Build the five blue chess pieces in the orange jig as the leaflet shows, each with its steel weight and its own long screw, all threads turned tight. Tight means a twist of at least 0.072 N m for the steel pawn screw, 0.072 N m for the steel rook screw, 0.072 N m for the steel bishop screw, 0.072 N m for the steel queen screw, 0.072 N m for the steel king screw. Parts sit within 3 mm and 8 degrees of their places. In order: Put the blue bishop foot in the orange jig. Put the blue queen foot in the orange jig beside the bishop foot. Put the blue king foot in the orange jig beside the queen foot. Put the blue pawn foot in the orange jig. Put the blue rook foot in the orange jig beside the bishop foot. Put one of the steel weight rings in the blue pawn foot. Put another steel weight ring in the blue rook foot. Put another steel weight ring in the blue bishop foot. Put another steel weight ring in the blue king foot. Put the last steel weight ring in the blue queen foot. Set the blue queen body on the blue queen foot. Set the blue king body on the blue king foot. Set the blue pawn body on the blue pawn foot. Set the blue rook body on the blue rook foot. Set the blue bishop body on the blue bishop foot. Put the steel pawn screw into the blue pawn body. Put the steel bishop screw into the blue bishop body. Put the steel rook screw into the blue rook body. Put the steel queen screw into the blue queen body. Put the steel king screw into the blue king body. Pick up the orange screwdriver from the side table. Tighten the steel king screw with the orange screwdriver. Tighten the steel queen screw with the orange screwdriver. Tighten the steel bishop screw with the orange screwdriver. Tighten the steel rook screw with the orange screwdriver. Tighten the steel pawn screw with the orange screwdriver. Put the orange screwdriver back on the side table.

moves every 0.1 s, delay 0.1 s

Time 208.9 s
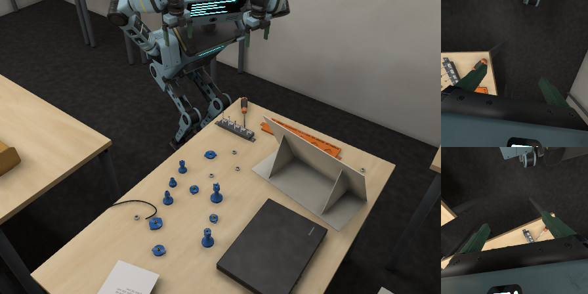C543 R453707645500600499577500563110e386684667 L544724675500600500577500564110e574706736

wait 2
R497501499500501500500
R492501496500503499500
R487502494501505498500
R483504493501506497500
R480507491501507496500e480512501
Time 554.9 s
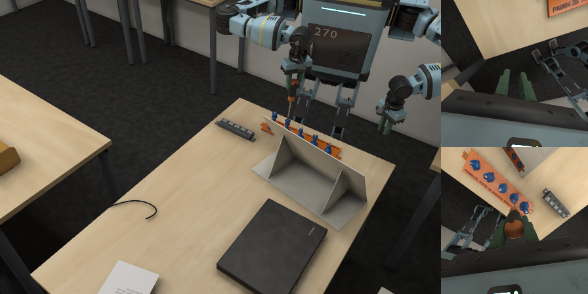C543 R572722578499600500405499469032e507668617 L669758552500600500459500591021e741677559

R500506500
R500505500
R500504500
hold
hold
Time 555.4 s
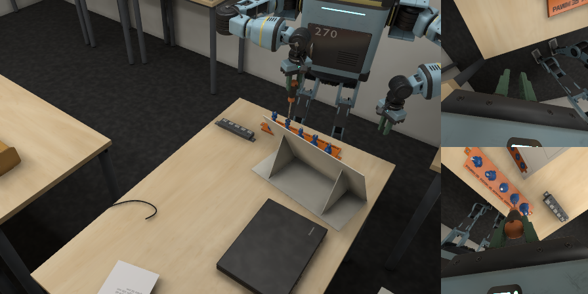C543 R572724578500600500406500466032e506669617 L669758552500600500459500591021e741677559

R500504500500525500500
R500504500500550500500
R500504500500558500500e501502499
R501504500500559500500e501501499
R501504500501559500500e501503499
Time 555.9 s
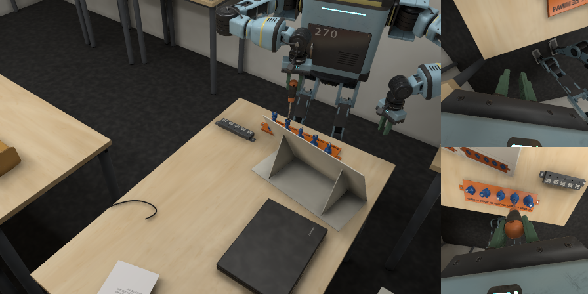C543 R572724578500600500406500534032e507669617 L669758552500600500459500591021e741677559

R500504500501559499500e500504500
R500504500500559499500e500504500
R500504500500559499500e500504500
R500504499501559499500e501504500
R500504499501559499500e501505500
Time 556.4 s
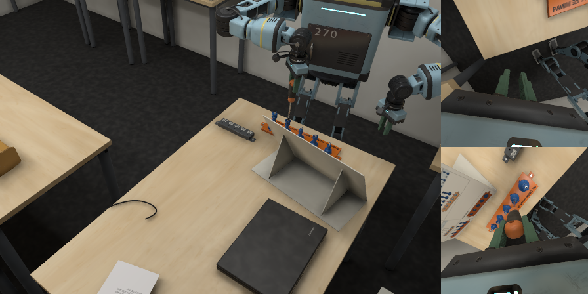C543 R572724578500600500489500599032e507670617 L669758552500600500459500591021e741678559

R500504499500559500500e500505500
R500504500500559500500e500505500
R499504500500559499500e500504501
R499504499500559499500e500504501
R499504499500559499500e500505501
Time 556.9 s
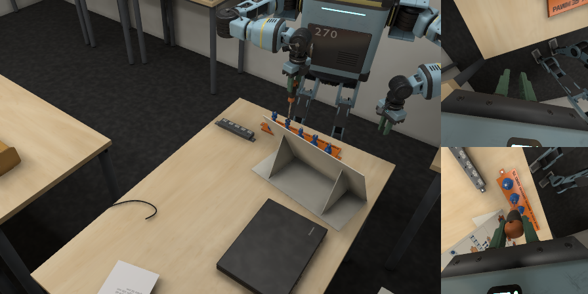C543 R572724578500600500584500554032e507672617 L669758552500600500459500591021e741678559

R499504500500559499500e500505501
R499504500500559499500e500505501
R499504500500559499500e500505501
R500504500500559499500e500505501
R500504500500559499500e500505501
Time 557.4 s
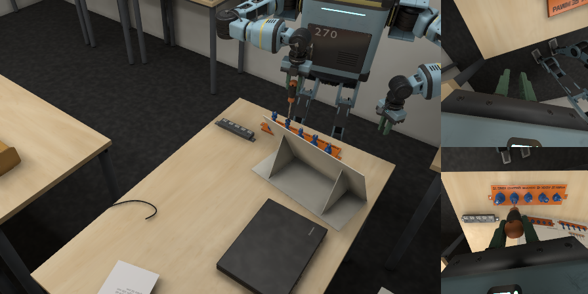C543 R572724578500600500586500449032e507673617 L669758552500600500459500591021e741678559

R500504500500559499500e500505501
R499503500500554499500e500505502
R499499500500530500500
R500496500500501500500
R501496500500473500500
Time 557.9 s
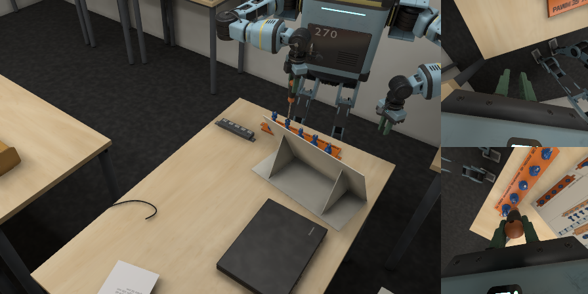C543 R571724578500600500523500403032e507674617 L669758552500600500459500591021e741677559

R500497499500453500500
R500499499500445500500
R500500499499444500500e500496499
R501500500499443501500
R501500500500443501500
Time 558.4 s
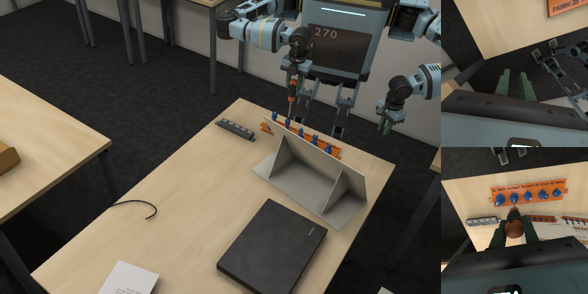C543 R572723578500600500591500459032e507673617 L669758552500600500459500591021e741678559

R501500500500444501500
R501500500500444500500e500496500
R501500501500444500500
R500500501500444501500
R500501501500443501500
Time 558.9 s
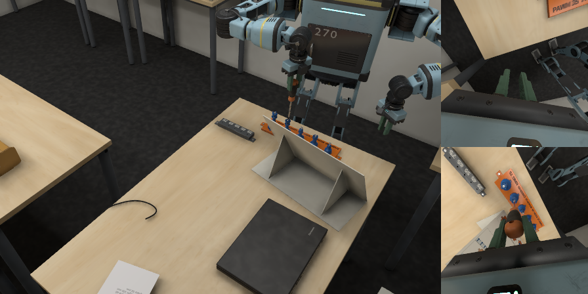C543 R572722578500600500579500561032e507672617 L669758552500600500459500591021e741677559

R500500500500443500500
R500500500500444500500e500496501
R500500501499444500500
R500499501499443500500
R500501501500443501500
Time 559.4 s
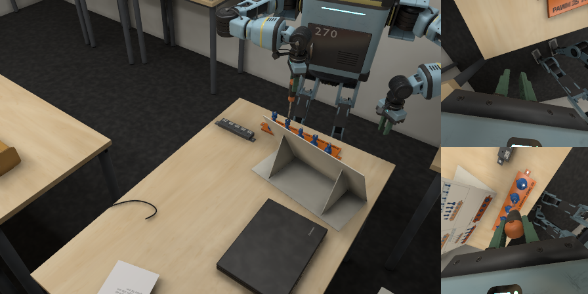C543 R572723578500600500483500598032e507671617 L669758552500600500459500591021e741677559

R500500500500444501500
R500500500500444501500e499496500
R499499501500444500500
R499499501500443500500
R500500500499443500500
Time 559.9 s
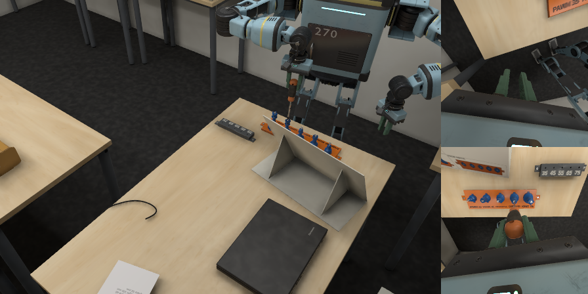C543 R572722579500600500405500531032e507670617 L669758552500600500459500591021e741677559

R500500500499447500500
R499501500500466500500
R500502500500486500500e500497499
R500504500500496500500
R500506500
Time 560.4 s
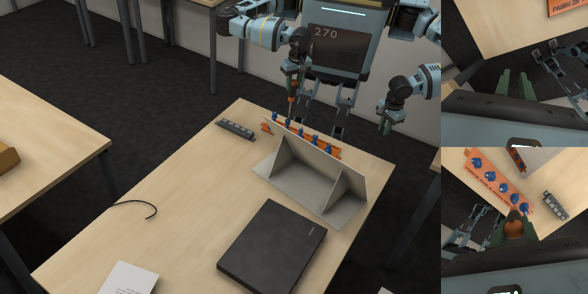C543 R572723578500600500405500468032e507670617 L669758552500600500459500591021e741677559

hold
hold
R500504500500523500500
R500504500501546500500
R500504500501555500500
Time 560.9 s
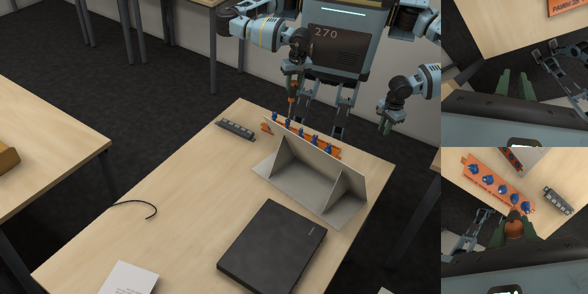C543 R572724578500600500400500490032e507670617 L669758552500600500459500591021e741678559

R500504500500556500500e500503500
R501504500500555500500e500502500
R500504500500555499500e501503500
R500504499500555499500e500504500
R500504499501555499500e501505500
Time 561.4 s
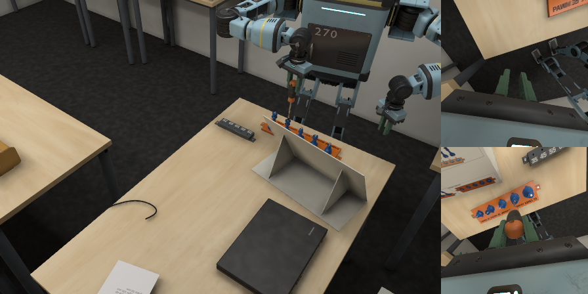C543 R572724578500600500441500581032e507671617 L669758552500600500459500591021e741677559

R500504499500555499500e501505500
R500504499500556500500e500504500
R500504499500556499500e500505500
R500504499500555499500e500505501
R500504499500555499500e500505501
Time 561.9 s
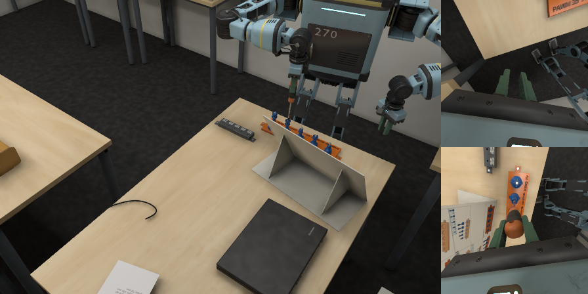C543 R572724578500600500539500592032e507673617 L669758552500600500459500591021e741678559

R499504499500556499500e500505501
R499504499500556499500e500505501
R499504499500553499500e500505501
R500504500500533500500
R500504500500513500500
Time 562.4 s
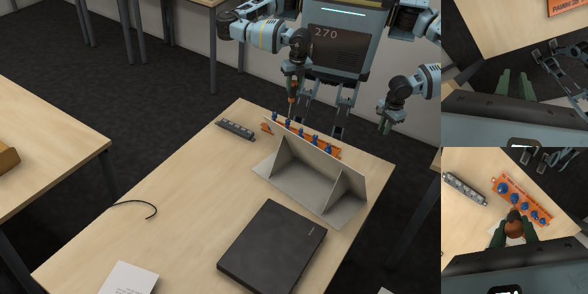C543 R572724578500600500598500520032e507674617 L669758552500600500459500591021e741678559

hold
hold
R500499500500490500500
R500494500500477500500
R500489499500462500500
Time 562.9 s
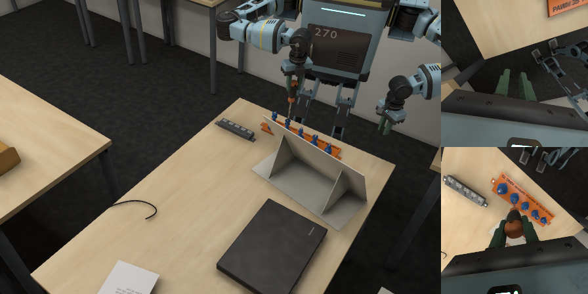C543 R572723578500600500596500527032e507674617 L669758552500600500459500591021e741678559

R502489498500449500500
R506493496500444500500
R510498494500443501500e508495491
R511500492499443501500e510495489
R512500492499443500500e509497490
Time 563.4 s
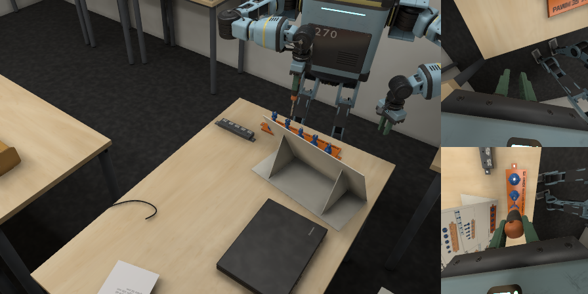C543 R575720576500600500531500595032e509672614 L669757552500600500459500591021e741677559

R511501493500443500500
R512499492499443500500
R512500492499443500500
R512500493499443501500
R511500493500445501500
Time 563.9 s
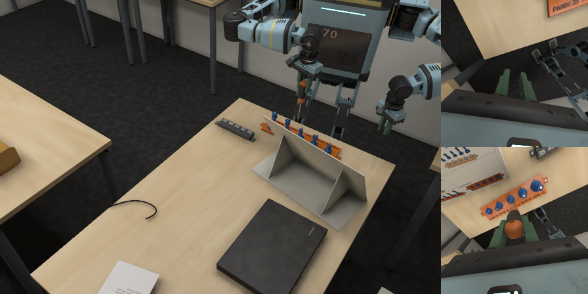C543 R582720571500600500430500571032e515671608 L669758552500600500459500591021e741677559

R510500493500449500500e509496492
R507500495500462500500
R505500497499476500500
R503500498499488500500
R501500499500496500500
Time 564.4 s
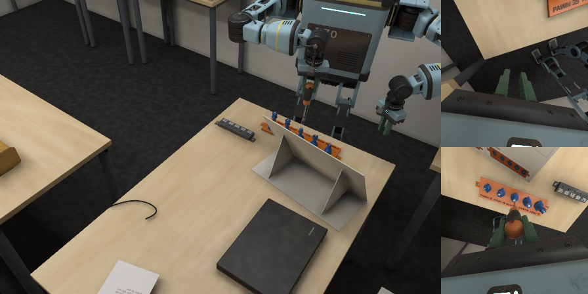C543 R586720568500600499400500507032e519670605 L669758552500600500459500591021e741677559

hold
hold
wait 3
R499504501
R499509501
R499511500501500499500
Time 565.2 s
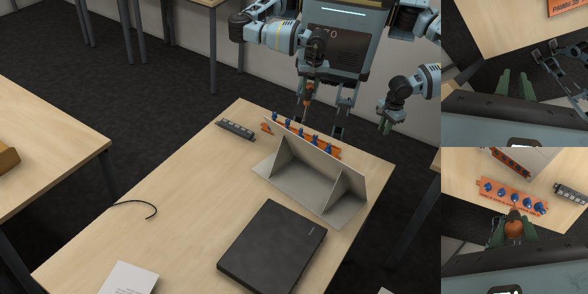C543 R586721568500600500400500506032e519670605 L669758552500600500459500591021e741677559

R500511500
R500510500500500500500
R500507500
R501504501
hold
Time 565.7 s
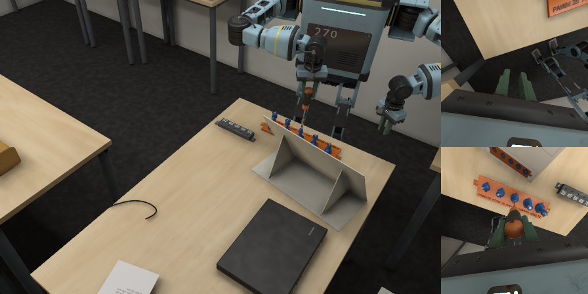C543 R585726568500600500400500506032e519673605 L669758552500600500459500591021e741677559

R500503500
hold
R500503500500504500500
R500503501500524500500
R500503501501546500500
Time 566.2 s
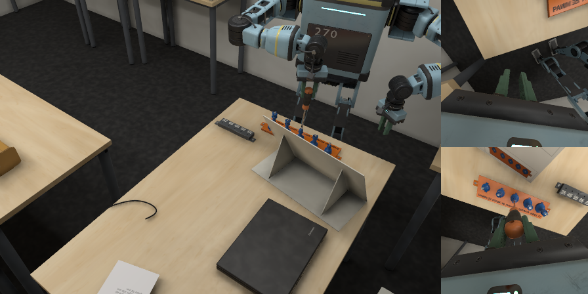C543 R586726568500600500400500508032e519673605 L669758552500600500459500591021e741677559

R500503500501557499500e500504500
R501503500501559499500
R501503500501558500500
R500503499501558500500
R500503499501559499500e501504501
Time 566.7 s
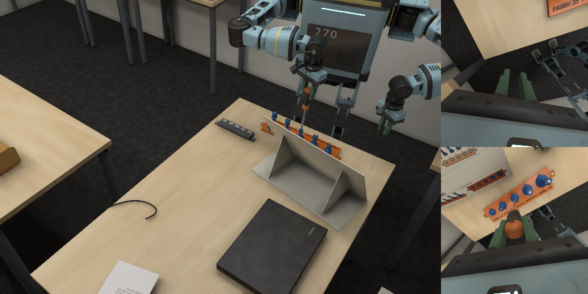C543 R586726568500600500453500588032e519676605 L669758552500600500459500591021e741678559

R500503499501559499500
R500503500501559499500
R499503500501559499500
R499503500501558499500e500505500
R499503499501559499500
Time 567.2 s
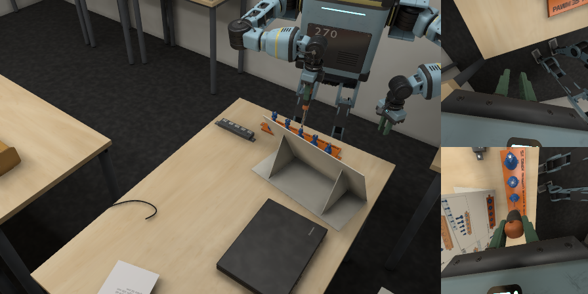C543 R586726568500600500558500581032e520678605 L669758552500600500459500591021e741677559

R499503500501559500500
R499503500501559500500
R499503500501558499500e500505502
R499503500501558499500
R499503501501559499500
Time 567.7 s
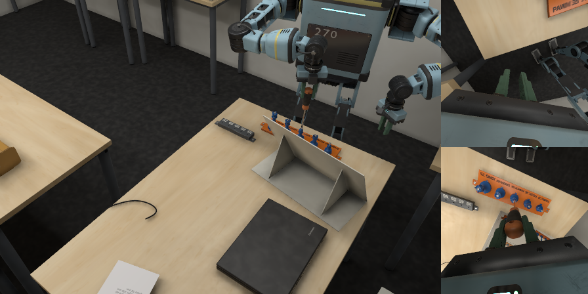C543 R585726568500600500599500484032e520681605 L669758552500600500459500591021e741678559

R500503501501559500500
R500503501501559500500e500507502
R500502501500554499500
R499499501500530499500
R500495500500501500500
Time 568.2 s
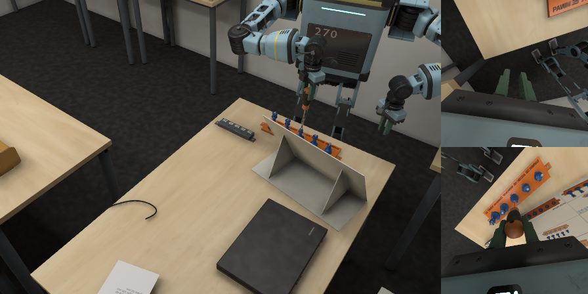C543 R585726568500600500532500405032e521684606 L669758552500600500459500591021e741677559

R500495499500472500500
R501497499500453500500
R500500500499446500500
R501500500499444500500e499492499
R501500500499443501500
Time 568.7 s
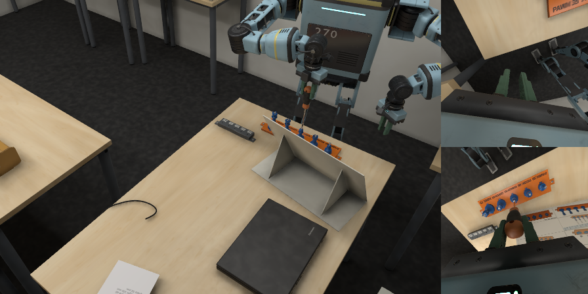C543 R585724568500600500576500435032e520683606 L669758552500600500459500591021e741677559

R501499499499443501500
R501500500500443500500
R501500500500444500500
R500500500499444500500
R501500501499443500500e499493499
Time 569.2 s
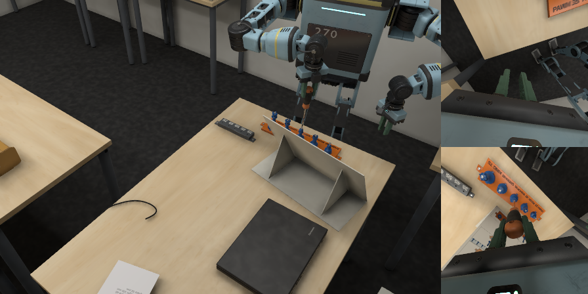C543 R586724568500600500593500537032e520679605 L669758552500600500459500591021e741677559

R501500501499443501500
R500500501499444501500
R500500501500444500500
R500500501500443500500
R500500501499443500500
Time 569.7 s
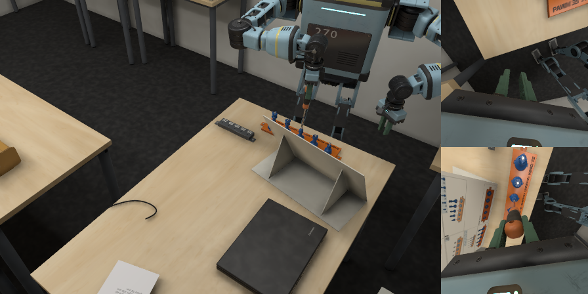C543 R586725568500600500511500599032e520677605 L669758552500600500459500591021e741677559

R500500501499444500500e499494500
R499500500499444501500
R499499500499443500500
R500500501500443500500
R499500501499444500500
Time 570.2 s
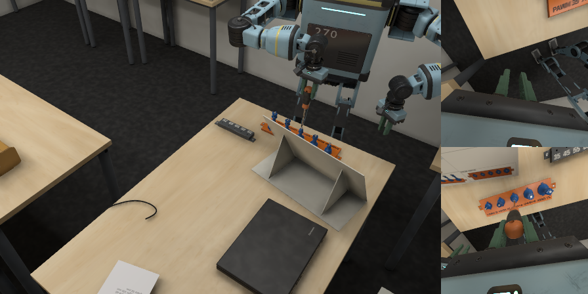C543 R586724568500600500417500556032e519675605 L669758552500600500459500591021e741677559

R499500500499444500500
R499500500499447500500e499494500
R500500500500466500500
R500501500500486500500
R500504500
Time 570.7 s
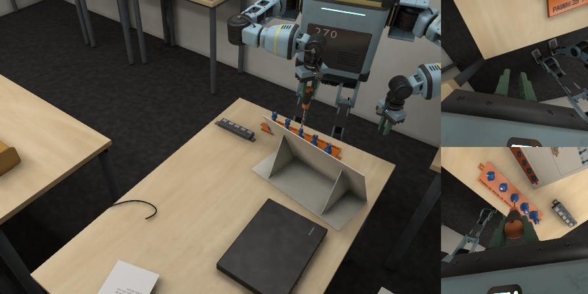C543 R585725569500600500406500467032e519673605 L669758552500600500459500591021e741678559

R500507500
R500505500500500500500
hold
hold
hold
R500503500500524500500
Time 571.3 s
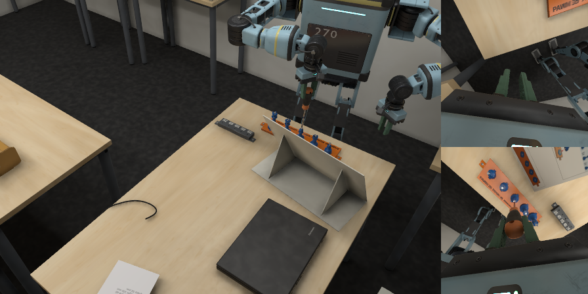C543 R585726569500600500407500463032e519674605 L669758552500600500459500591021e741678559

R501503501501547500500
R501503500501556500500
R501503500501558500500e501504500
R501503500501559500500
R501503500501559500500
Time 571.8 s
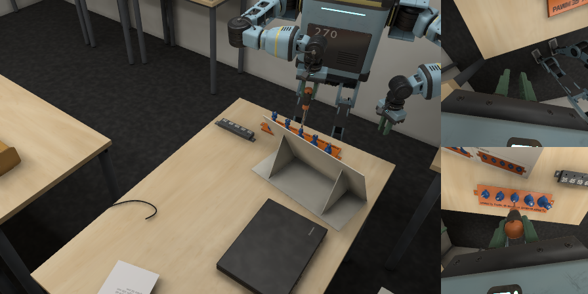C543 R586726569500600500408500539032e519675605 L669758552500600500459500591021e741677559

R500503500501559499500
R500503499501559499500e500505500
R500503499501559500500
R500503499501559500500
R499503500501559499500
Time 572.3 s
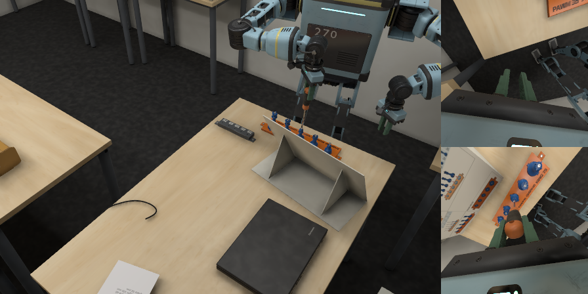C543 R586726568500600500494500600032e520678605 L669758552500600500459500591021e741678559

R499503500501559499500e500505502
R499503500501559499500
R499503500501559499500
R499503500501559499500
R499503500501559499500e501506501
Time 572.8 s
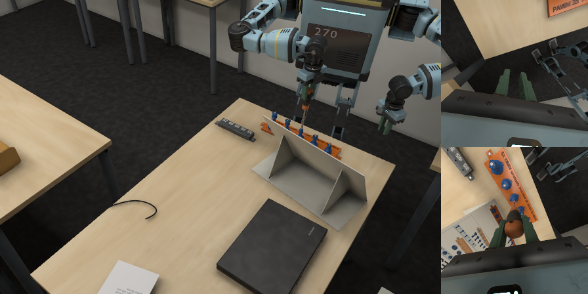C543 R586726568500600500587500550032e520681605 L669758552500600500459500591021e741677559

R499503500501559499500
R499503500501559499500
R500503500501559499500
R500503501501559499500e501507501
R500503501501559499500
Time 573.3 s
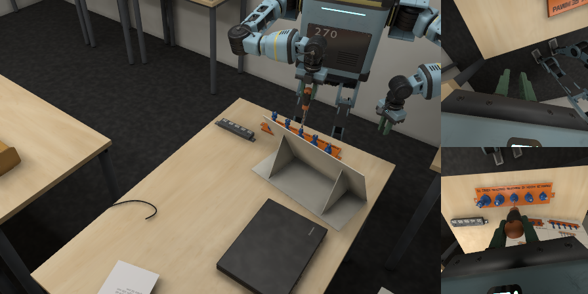C543 R585726568500600500583500444032e521685606 L669758552500600500459500591021e741677559

R500502501501556499500
R500499501501532500500e499497500
R500495500500503500500e496484498
R500495500499475500500e497484499
R500498500500455500500e499491499
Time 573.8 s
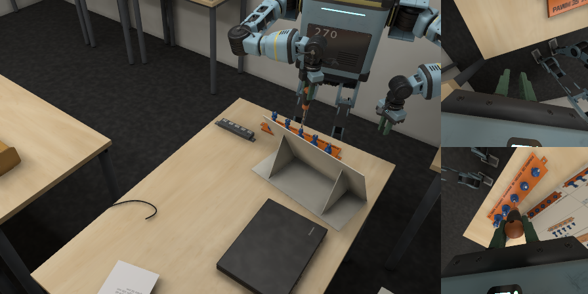C543 R585725568500600500529500404032e520684606 L669758552500600500459500591021e741678559

R500499499500446500500
R501500499500444500500
R501499499499444500500
R501500500499443500500
R501500501499444501500e499493499
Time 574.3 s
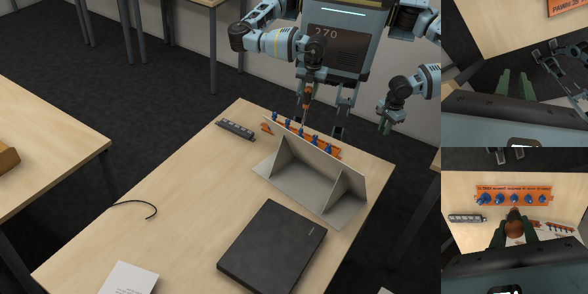C543 R585724568500600500596500471032e520680605 L669758552500600500459500591021e741677559

R501500500499444501500
R501500500500443500500
R501500501500443500500
R500500501499444500500
R500500501499444500500e499493500
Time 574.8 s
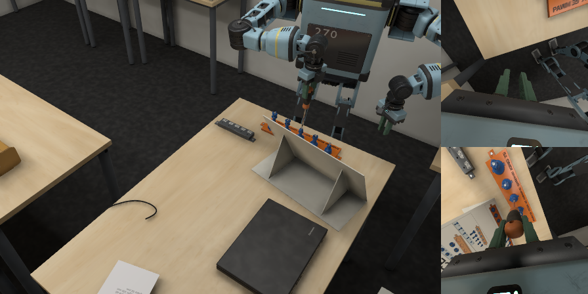C543 R586725568500600500571499571032e520678605 L669758552500600500459500591021e741678559

R500500501499443501500
R500500501499443501500
R500500501500444500500
R500500500500444500500
R500500500499444500500
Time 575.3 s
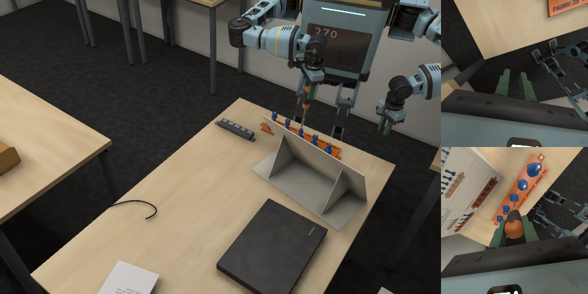C543 R586725569500600500471500596032e519675605 L669758552500600500459500591021e741677559

R500500501499443500500
R499500501499443500500e498494501
R499500501499443500500
R499499500499444500500
R499500500500446501500
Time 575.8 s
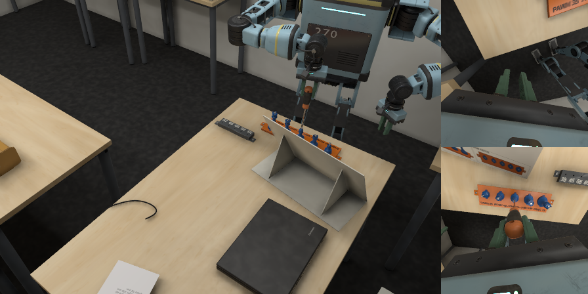C543 R586725569500600500402500519032e519673605 L669758552500600500459500591021e741677559

R499500500500464501500
R500501500500485500500
R500504500500495499500
R500507500
R500505500500500500500
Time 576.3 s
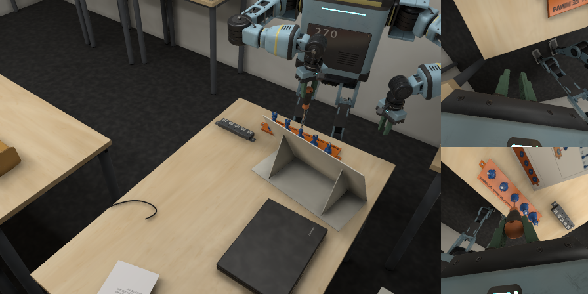C543 R585725569500600500407500464032e519673605 L669758552500600500459500591021e741677559

hold
hold
R500503500500524500500
R501503501501547500500e501502499
R501503501501556500500
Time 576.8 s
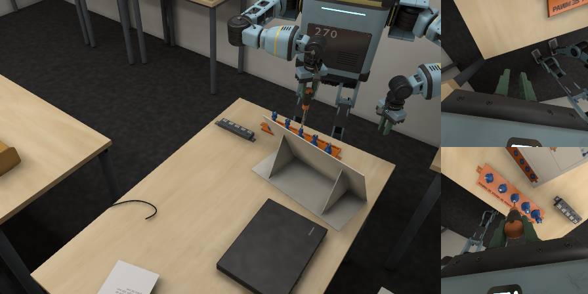C543 R585726569501600500401501487032e519674605 L669758552500600500459500591021e741677559

R501503500501558500500
R501503500501559500500
R501503500501559500500e501504500
R500503500501559500500
R500503500501559500500
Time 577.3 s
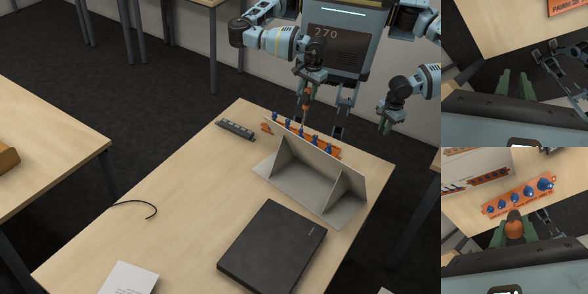C543 R586726569500600499443501582032e519676605 L669758552500600500459500591021e741677559

R500503500501559500500
R500503499502559499500e501504500
R499503499502559499500
R499503500501559499500
R500503501501559500500
